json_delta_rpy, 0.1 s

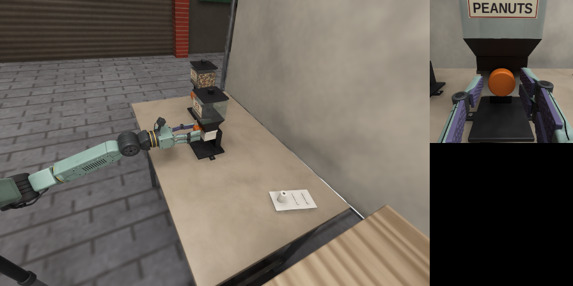R 810 253 115, 100 -1 0, -1 -100 0, 55. Base. Camera 554 -338 608, 40 65 -65, 89 -45 10

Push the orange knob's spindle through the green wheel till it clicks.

{"arm": {"position": {"x": -16.5, "y": -0.6, "z": -0.2}, "grip": 0.67}}
